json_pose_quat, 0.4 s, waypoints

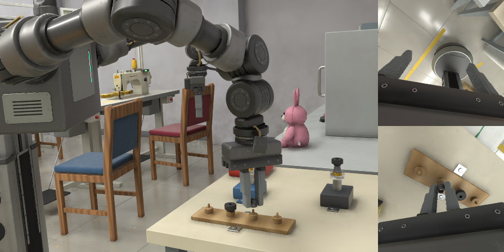R 554 -338 51, 0 0 -100, -95 -31 0, 16. L 445 259 155, 0 0 -100, 0 -100 0, 110. Camera 468 -1157 351, -4 98 -17, 100 3 -5
{"right": {"position": [0.554, -0.338, 0.051], "rotation": [0.000, -0.809, 0.588, 0.000], "gripper": 0.016}, "left": {"position": [0.445, 0.259, 0.155], "rotation": [0.000, 1.000, 0.000, -0.001], "gripper": 0.110}}

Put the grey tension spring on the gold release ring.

{"right": {"position": [0.558, -0.294, 0.107], "rotation": [0.000, -0.808, 0.589, 0.001], "gripper": 0.013}}
